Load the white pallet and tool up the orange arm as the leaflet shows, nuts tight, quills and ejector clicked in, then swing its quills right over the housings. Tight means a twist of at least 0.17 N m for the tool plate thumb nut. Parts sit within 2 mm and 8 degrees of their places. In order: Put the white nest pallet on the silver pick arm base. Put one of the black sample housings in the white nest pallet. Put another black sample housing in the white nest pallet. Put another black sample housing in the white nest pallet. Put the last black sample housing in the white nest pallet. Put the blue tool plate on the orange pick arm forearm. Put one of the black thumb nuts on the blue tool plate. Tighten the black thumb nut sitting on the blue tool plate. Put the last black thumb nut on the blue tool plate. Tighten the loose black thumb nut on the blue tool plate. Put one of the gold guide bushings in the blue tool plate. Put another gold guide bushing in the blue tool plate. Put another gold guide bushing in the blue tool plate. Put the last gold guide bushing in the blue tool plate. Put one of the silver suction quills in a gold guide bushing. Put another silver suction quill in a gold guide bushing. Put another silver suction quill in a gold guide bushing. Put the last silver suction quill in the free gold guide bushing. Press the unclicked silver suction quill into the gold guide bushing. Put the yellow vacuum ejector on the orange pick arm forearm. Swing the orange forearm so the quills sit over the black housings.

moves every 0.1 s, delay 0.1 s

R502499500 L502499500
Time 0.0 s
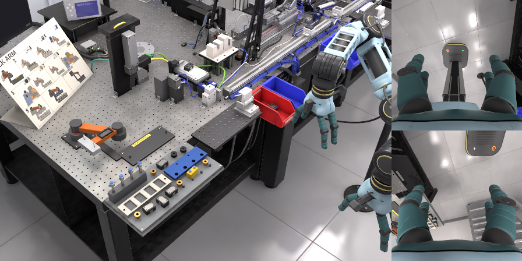C542 R589721495500600500550500414112t519434631i519566631m481566631r481434631e632675557 L603718410500600500450500587112t519566631i519434631m481434631r481566631e661672360

R502498500 L502498500
R502494500e499494500 L502494500e499495500
R501487500e499488500 L502488499e500488500
R501480499e499480500 L502480499e500480500
R502474499e499475499 L502474499e500475501
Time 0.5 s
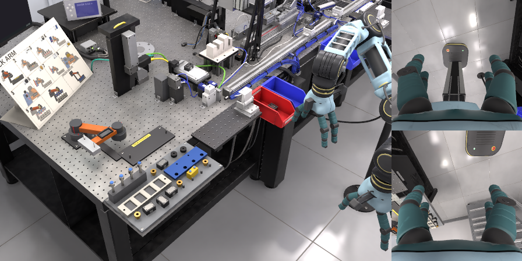C542 R589719495500600500550500414112t519434631i519566631m481566631r481434631e632674557 L603716410500600500450500587112t519566631i519434631m481434631r481566631e661671360

R502467499e499472499 L501467500e500472502
R502466500e499472499 L501467500e499472502
R502468500e499472499 L501468500e499472501
R502471500e499472500 L502471499e499472500
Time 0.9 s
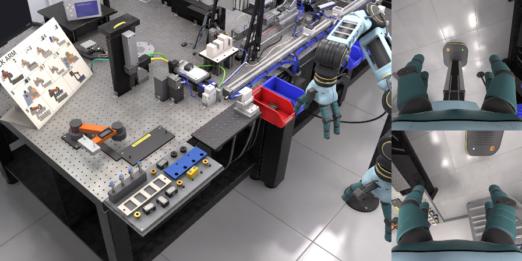C542 R589711495500600500550500414112t519434631i519566631m481566631r481434631e632666557 L603708410500600500450500587112t519566631i519434631m481434631r481566631e661662361

R502472499e499471500 L502471499e500472500
R502471499e499471500 L502471499e500472500
R502471499e499471499 L502471499e500472501
R502472500e499473500 L502472500e499473501
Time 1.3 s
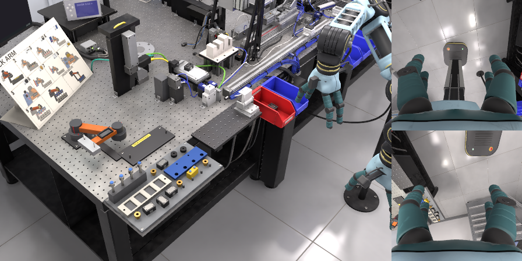C542 R589700495500600500550500414112t519434631i519566631m481566631r481434631e632656557 L603698410500600500450500587112t519566631i519434631m481434631r481566631e661653361

R501472500e499473500 L502472500e499473501
R501472500e499473500 L502472500e499473501
R501473500e499473500 L501474500e499473500
R502472500e499472500 L501473499e499473500
